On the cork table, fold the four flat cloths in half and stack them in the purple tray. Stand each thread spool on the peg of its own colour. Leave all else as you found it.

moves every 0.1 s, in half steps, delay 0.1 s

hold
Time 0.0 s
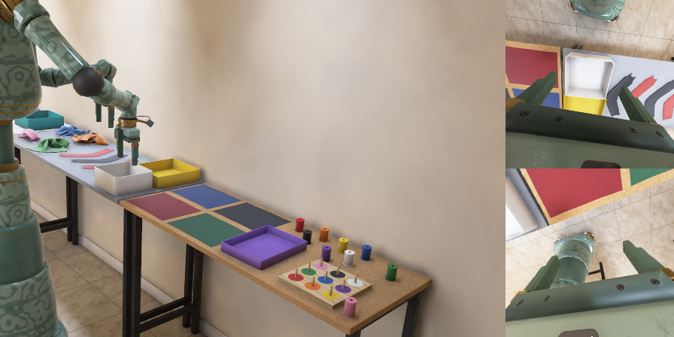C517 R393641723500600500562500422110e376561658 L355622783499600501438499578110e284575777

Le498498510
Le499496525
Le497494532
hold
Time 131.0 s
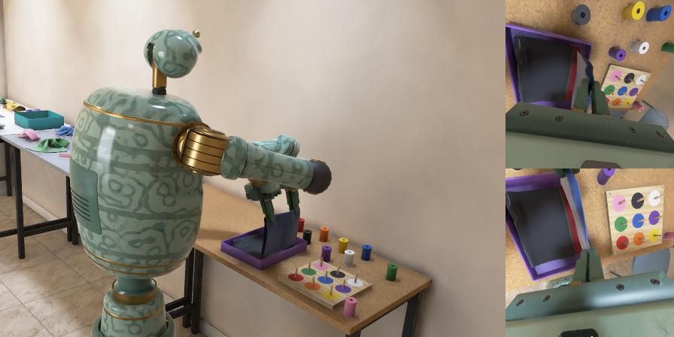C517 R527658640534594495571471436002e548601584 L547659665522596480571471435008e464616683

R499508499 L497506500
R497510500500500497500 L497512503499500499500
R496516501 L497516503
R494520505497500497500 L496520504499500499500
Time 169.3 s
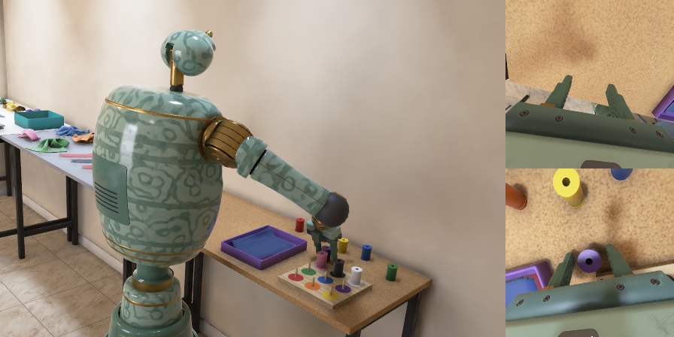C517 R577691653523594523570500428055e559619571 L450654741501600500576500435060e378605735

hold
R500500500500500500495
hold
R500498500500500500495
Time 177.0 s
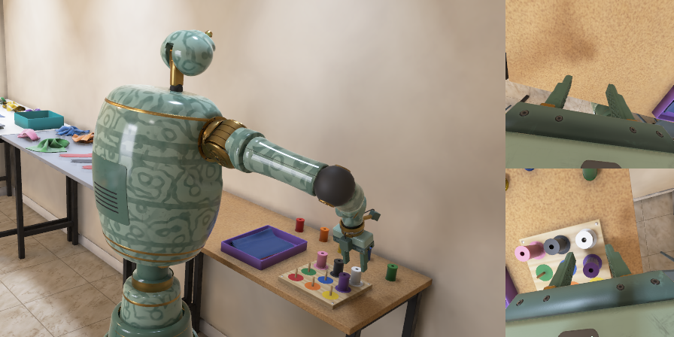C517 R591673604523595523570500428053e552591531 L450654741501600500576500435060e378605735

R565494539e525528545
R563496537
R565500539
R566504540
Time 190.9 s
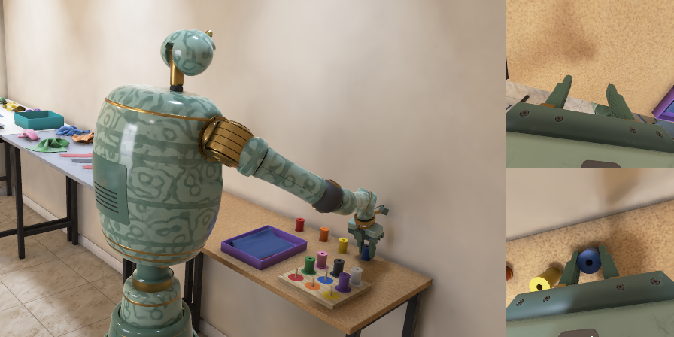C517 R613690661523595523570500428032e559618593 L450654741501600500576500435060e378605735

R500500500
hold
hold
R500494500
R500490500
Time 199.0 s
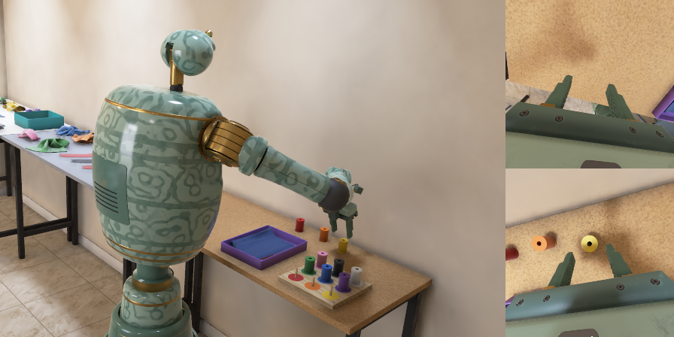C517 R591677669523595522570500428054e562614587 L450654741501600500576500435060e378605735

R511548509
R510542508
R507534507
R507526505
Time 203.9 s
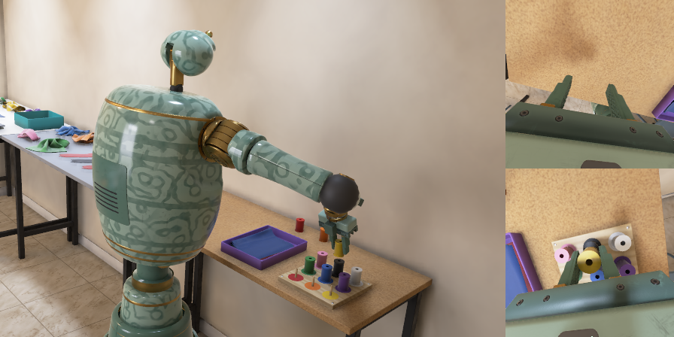C517 R580669617524594523570500428032e557597539 L450654741501600500576500435060e378605735

R477502421
R480502427
R481504431
R483504440
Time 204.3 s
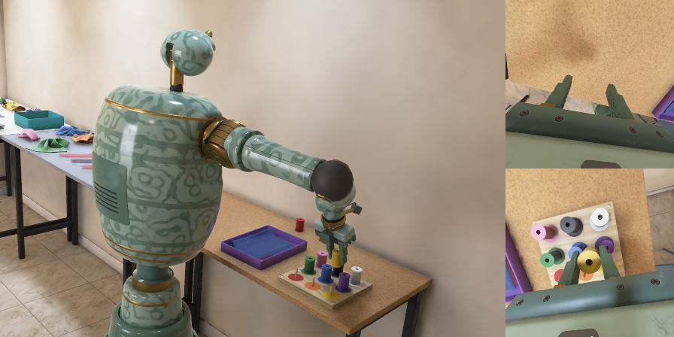C517 R575670601524594523569500428032e550586527 L450654741501600500576500435060e378605735

R487506450
R488514460499500501500
R490522466
R493524474
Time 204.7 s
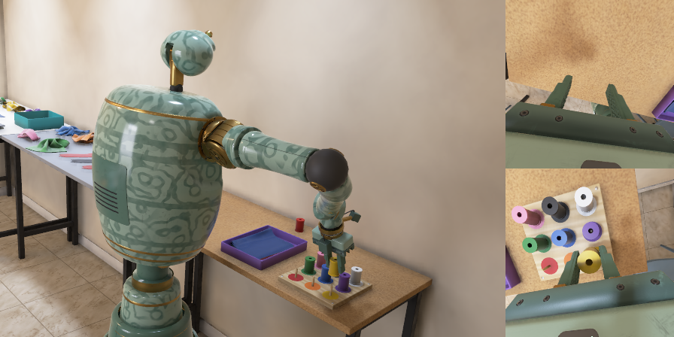C517 R572672591523595523570500428032e545579523 L450654741501600500576500435060e378605735

R494520478
R496512487
R498508491
hold
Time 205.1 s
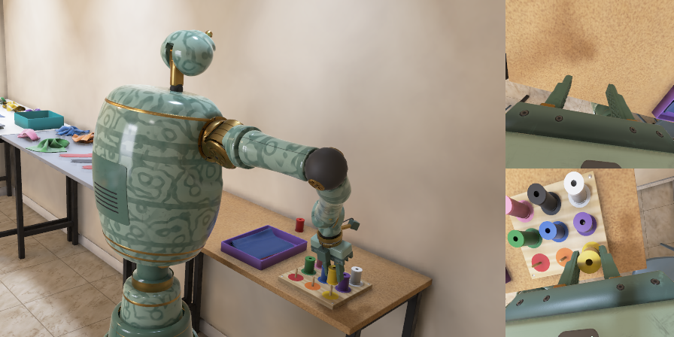C517 R572676587523595522569500428032e544578522 L450654741501600500576500435060e378605735

hold
hold
R500502500
R499504501
R499510501
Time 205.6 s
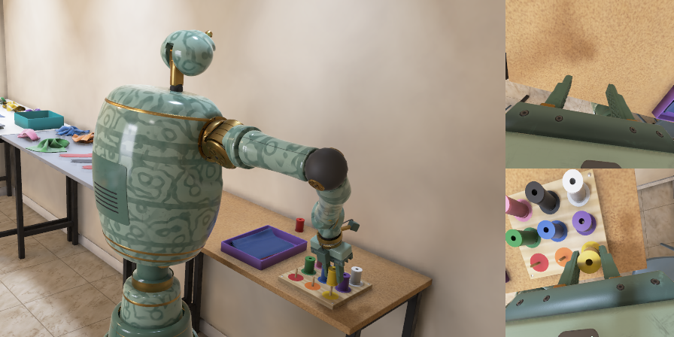C517 R571677587523595522569500428032e545578522 L450654741501600500576500435060e378605735

R500514500
R500518500
R499520501
R499522501
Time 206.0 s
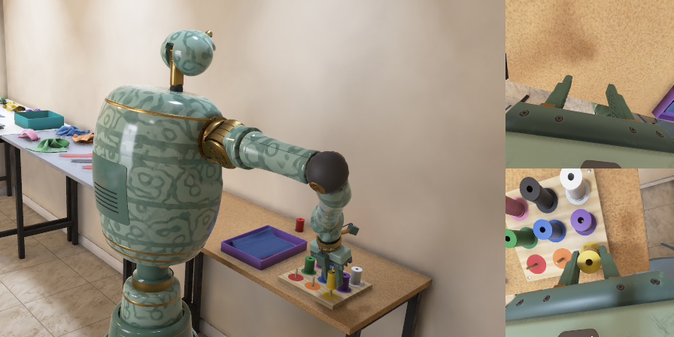C517 R572680587523595522569500428032e545580523 L450654741501600500576500435060e378605735

R499522499
R499520499
R500516500
R500512500
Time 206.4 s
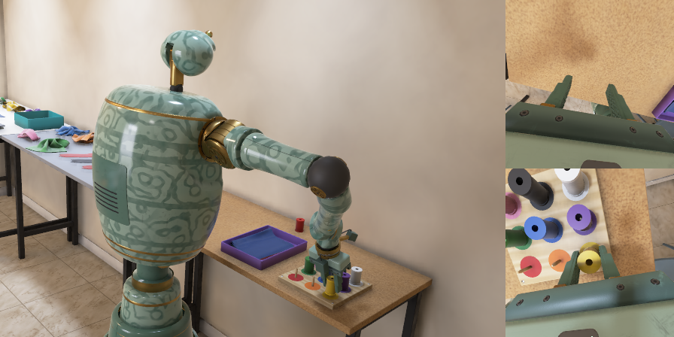C517 R572685587523595522569500428032e547583524 L450654741501600500576500435060e378605735

R500506500
R499502499
hold
hold
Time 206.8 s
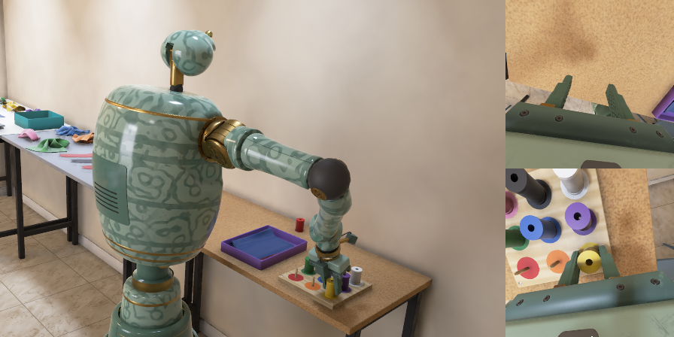C517 R572686587523595522569500428032e547584525 L450654741501600500576500435060e378605735

hold
R500500500500500500514
hold
hold
hold
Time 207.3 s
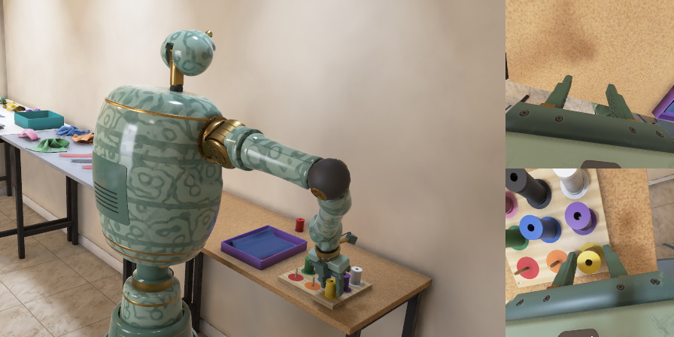C517 R572686587523595522569500428046e547585525 L450654741501600500576500435060e378605735

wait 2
R500496500
R500494500
R500490500
R500488500
R500482500
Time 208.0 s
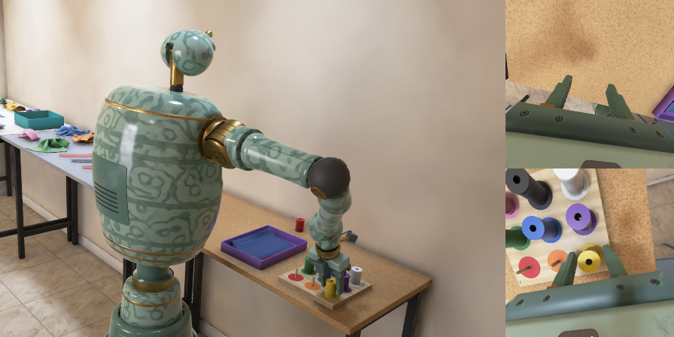C517 R572685587523595522569500428046e547584524 L450654741501600500576500435060e378605735

R500478500
R500474500
R499472501500500500503
R500468508
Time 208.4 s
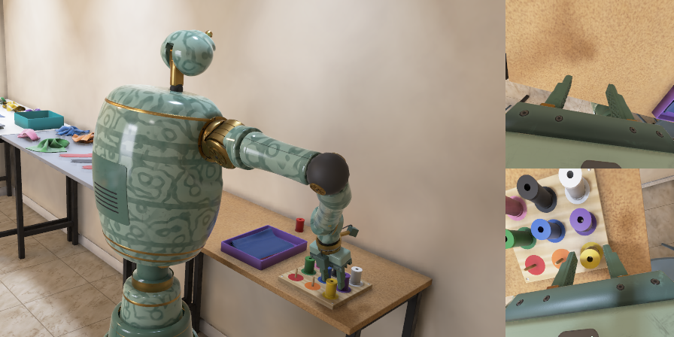C517 R571680588523595522569500428048e546581523 L450654741501600500576500435060e378605735

R501466516
R501474526
R503484533
R502492538
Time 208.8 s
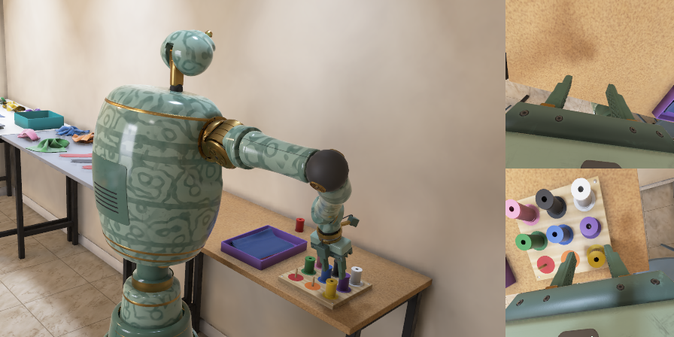C517 R572674592523595522570500428049e545579523 L450654741501600500576500435060e378605735

R503494543501500499503
R503496551
R504494558
R504494564
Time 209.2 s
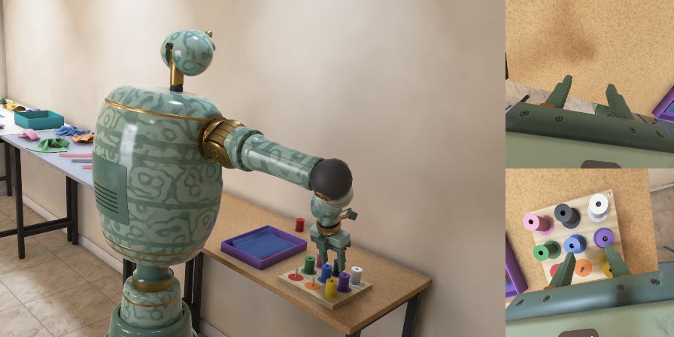C517 R572673602524594523570500428052e549585526 L450654741501600500576500435060e378605735

R504496567
R503496570e529542550
R502496571500500500503
R503496572
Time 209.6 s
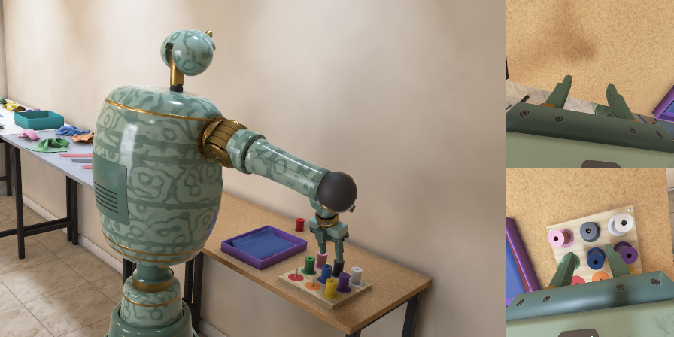C517 R573672616523595523570500428052e554595535 L450654741501600500576500435060e378605735

R503498572
R505498574
R503498572
R502498571
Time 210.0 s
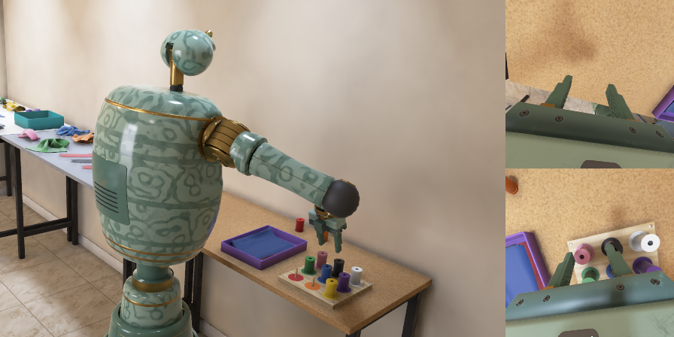C517 R574672631523595522570500428055e559603547 L450654741501600500576500435060e378605735

R502498571
R503498570
R501498569
R500498572
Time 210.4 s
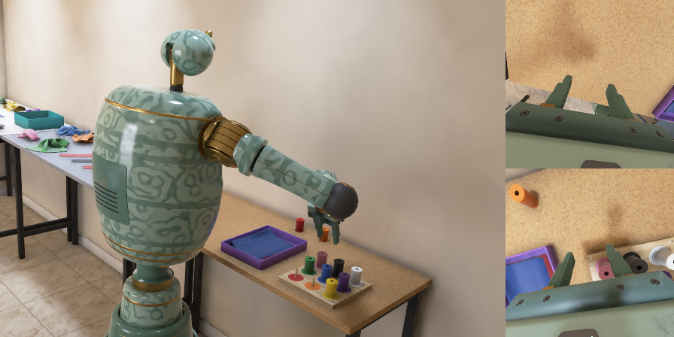C517 R575672646523595522570500428055e562609561 L450654741501600500576500435060e378605735

R499500576
R499500579
R497502581
R499502579
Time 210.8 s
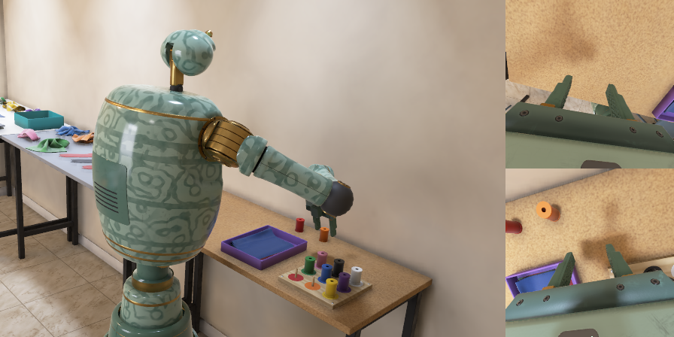C517 R575673663523595522570500428055e563613577 L450654741501600500576500435060e378605735

R499502576
R499502574
R502502568
R505504560
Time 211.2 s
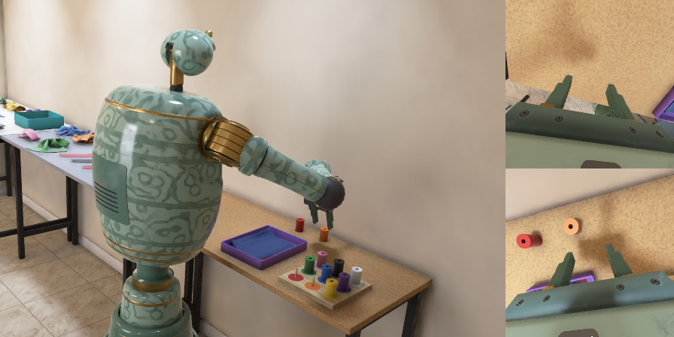C517 R575673679523595522570500428055e560615594 L450654741501600500576500435060e378605735

R507504550
R509506537
R511508527
R512520519
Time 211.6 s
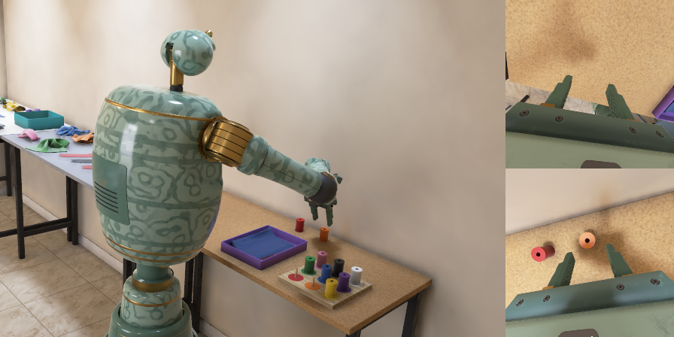C517 R577675689523595522570500428055e557616605 L450654741501600500576500435060e378605735

R512530513
R511538509
R508540506
R505538506
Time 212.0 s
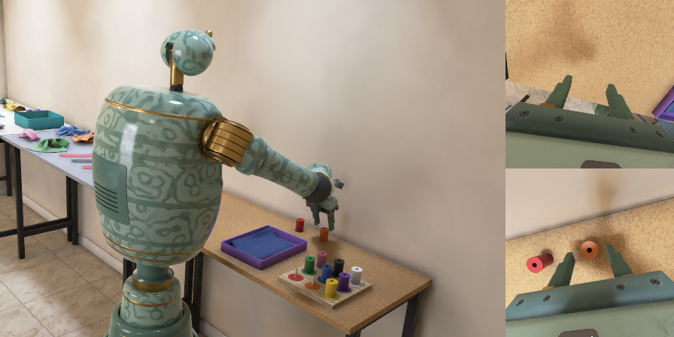C517 R580682692523595523570500428055e554617610 L450654741501600500576500435060e378605735

R505530506
R505524506
R506520503
R503516503
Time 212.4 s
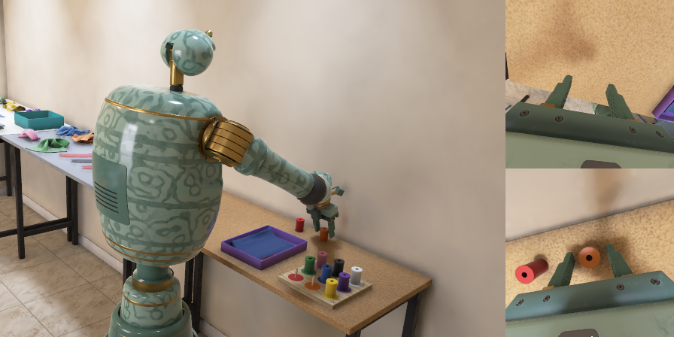C517 R581688693523595523570500428055e551620613 L450654741501600500576500435060e378605735

R503512503
hold
R501504501
hold
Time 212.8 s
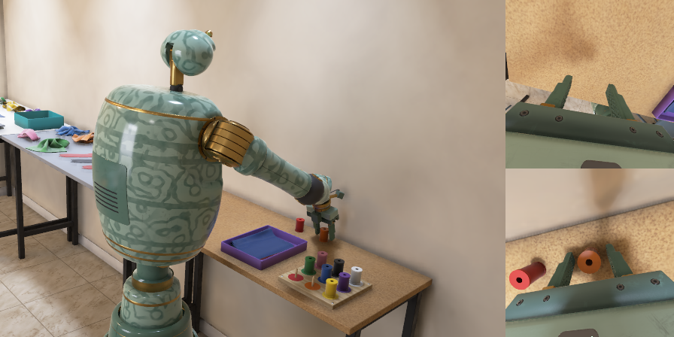C517 R582690694523595523570500428055e549621614 L450654741501600500576500435060e378605735

hold
hold
R497498497499500499495
hold
R499498499500500500500
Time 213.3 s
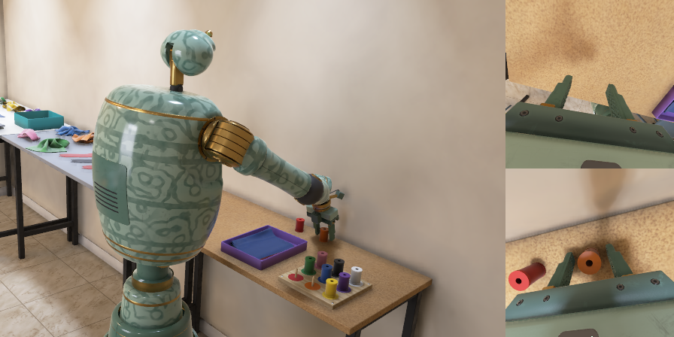C517 R582691694524595523570500428055e549621615 L450654741501600500576500435060e378605735

R499500499500500500495
hold
R497500500500500500495
R499498501
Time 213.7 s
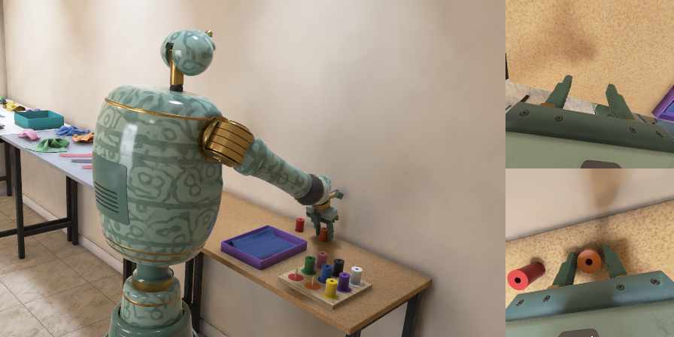C517 R581691694524595522570500428045e549621615 L450654741501600500576500435060e378605735

R500498500500500500495
hold
R500498500500500500495
hold
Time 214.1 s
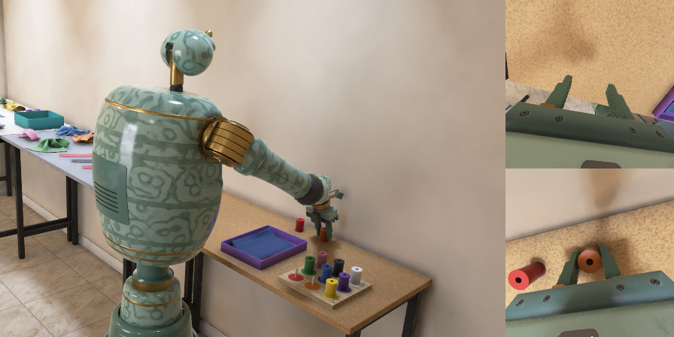C517 R581691694524595522570500428035e549621615 L450654741501600500576500435060e378605735

R499500499500500500495
hold
hold
R500498500
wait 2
R499496499
R499492499
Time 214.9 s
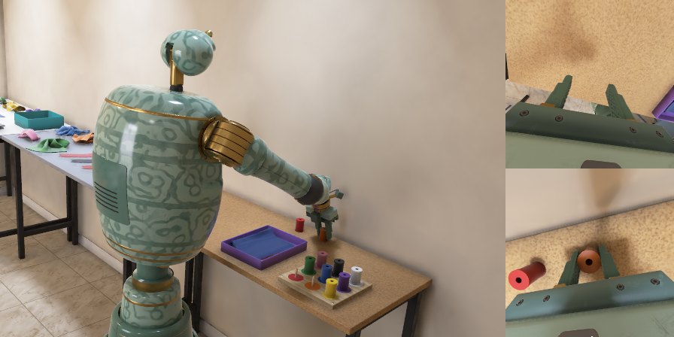C517 R581691694524595522570500428032e549621615 L450654741501600500576500435060e378605735

R501486499
R500478500e512486495
R500472500
R500466497
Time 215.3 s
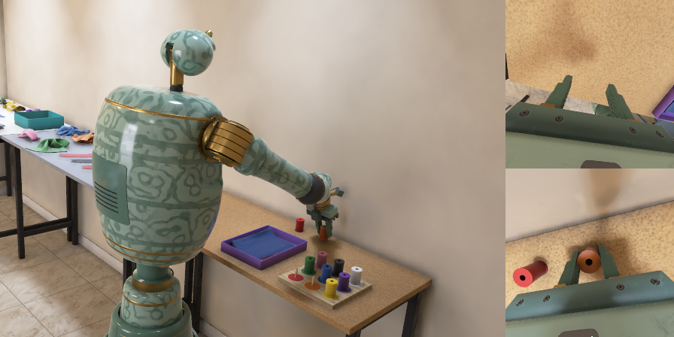C517 R581688694524595522570499428032e550619614 L450654741501600500576500435060e378605735

R499458496
R499450493
R498446483
R494446473
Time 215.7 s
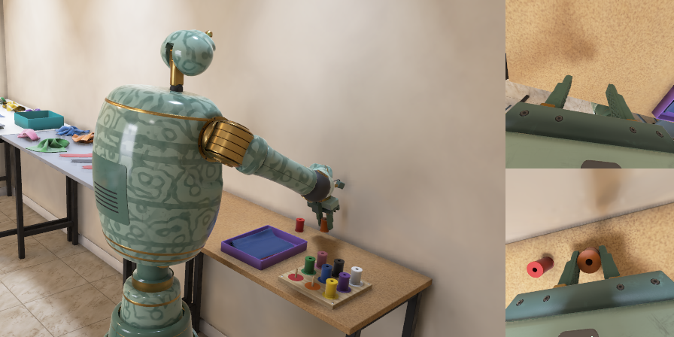C517 R581680693524595522570499428032e554616611 L450654741501600500576500435060e378605735

R490454453
R486466437
R484482426
R482494420
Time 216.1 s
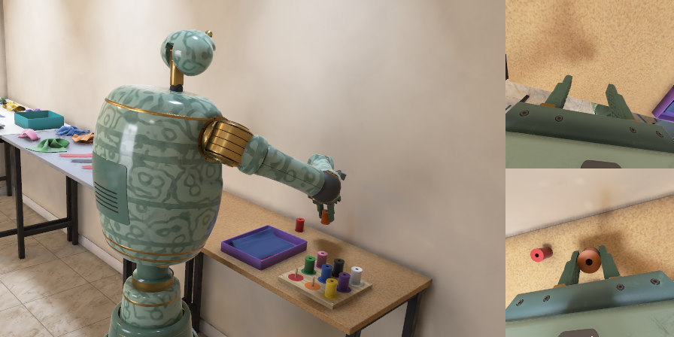C517 R579670684524594523570499428032e559614600 L450654741501600500576499435060e378605735

R482500420
R482502420
R482502417501500501500
R482502414
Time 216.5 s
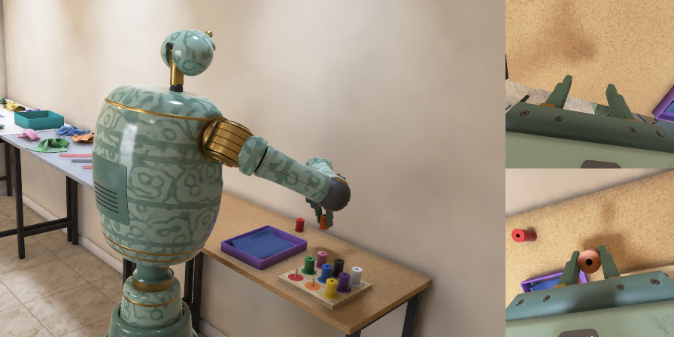C517 R575669668524594523570499428032e563613584 L450654741501600500576499435060e378605735

R482502414e503480419
R480502415
R480502415
R482502414
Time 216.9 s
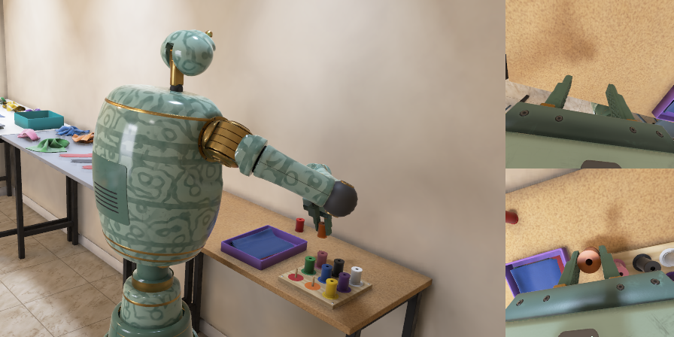C517 R571669650524594523570500428032e563610566 L450654741501600500576499435060e378605735

R482502414
R482502417
R482502420499500501500
R482502420
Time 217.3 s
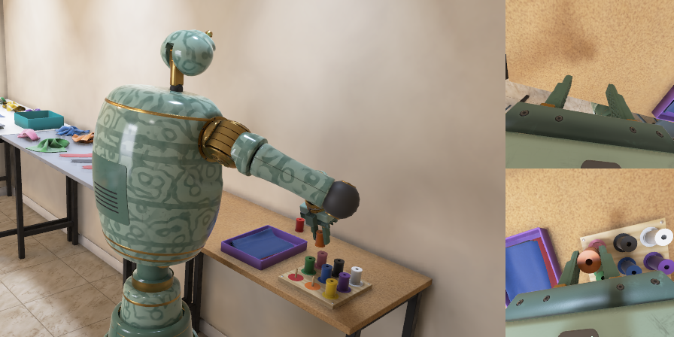C517 R567669632524594523570500428032e560604549 L450654741501600500576499435060e378605735

R483504421
R484504426
R486502434
R487502441
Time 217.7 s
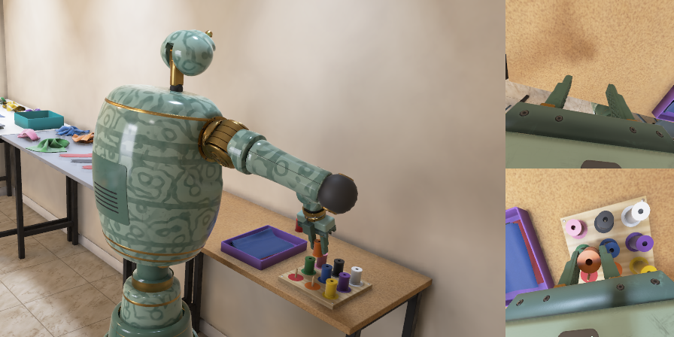C517 R564670618524594523570500428032e555595535 L450654741501600500576500435060e378605735

R487504450
R488508457
R492516464
R494522470
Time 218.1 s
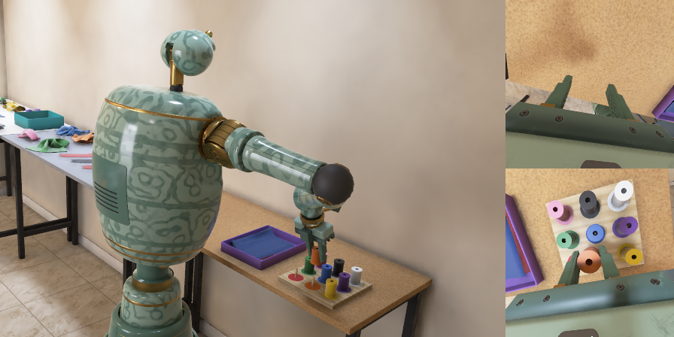C517 R561671605524594523570500428032e550588528 L450654741501600500576500435060e378605735

R494522476
R495518483
R496512487
R499506493
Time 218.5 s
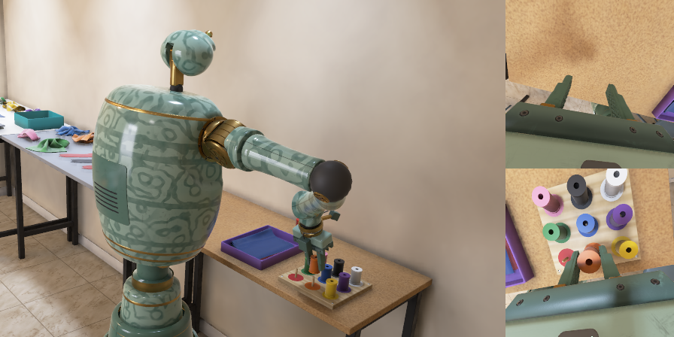C517 R560675600524594523570500428032e549586526 L450654741501600500576500435060e378605735

hold
R499500499
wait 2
R500502500
R500504500
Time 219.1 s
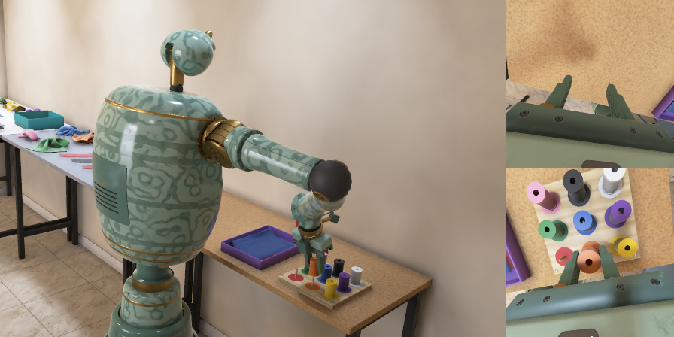C517 R560676599524595523570500428032e548586526 L450654741501600500576500435060e378605735

R499510501
R499516501
R500520500
R499522499
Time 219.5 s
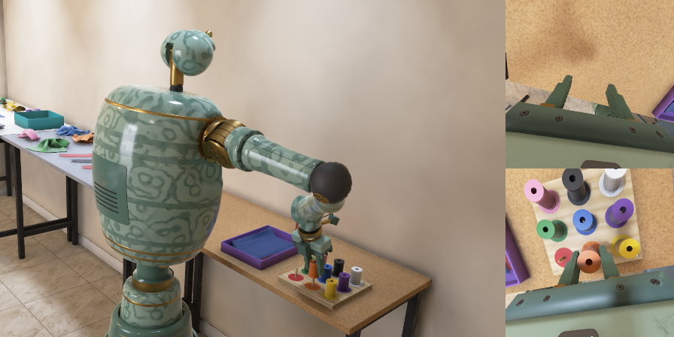C517 R560679599524595522570500428032e549587527 L450654741501600500576500435060e378605735

R499522499
R500520500
R500518500
R500518500
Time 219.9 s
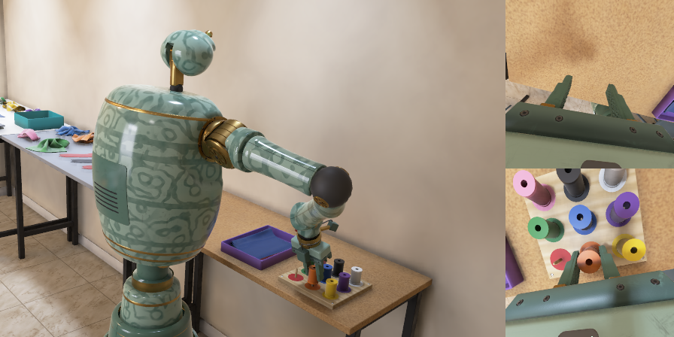C517 R560683599524595522570500428032e550590528 L450654741501600500576500435060e378605735

R500512500
R500508500
hold
hold
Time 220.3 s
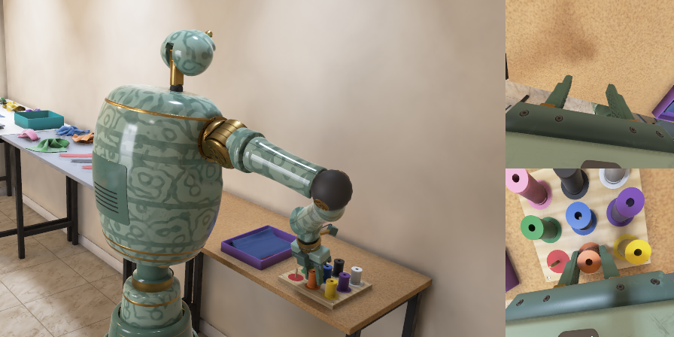C517 R560686599524595522570500428032e550592529 L450654741501600500576500435060e378605735

hold
R499498499500500500514
hold
hold
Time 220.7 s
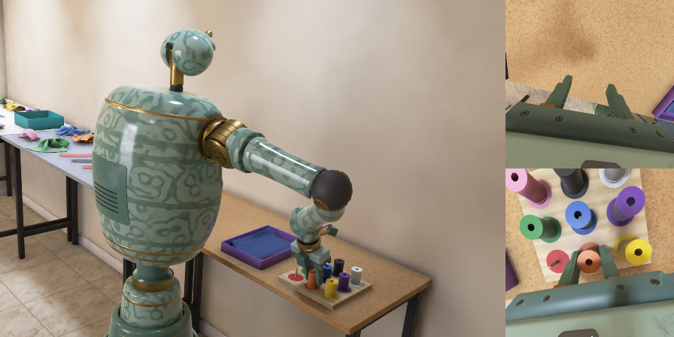C517 R560686599524595522570500428045e550592529 L450654741501600500576500435060e378605735

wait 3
R500498500
R500496500
R500490500
R500486500
R500482500
